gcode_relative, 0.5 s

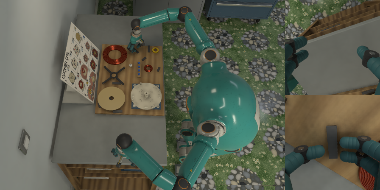R 540 -438 29, 0 1 -100, 64 77 1, 20, tips 0 -19 129, 12 18 130, -12 18 130. L 475 374 151, 0 0 -100, 97 -26 0, 77, tips 0 48 146, 12 -46 147, -12 -46 147. Base. Camera 383 821 1552, 3 -51 -86, -99 -14 4

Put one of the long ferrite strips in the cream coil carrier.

T1 G91 G1 X0.5 Y-0.6 Z-12.0 A0.0 B0.0 C0.0 S20.0
T2 G91 G1 X0.0 Y0.0 Z0.0 A0.0 B0.0 C0.0 S77.1
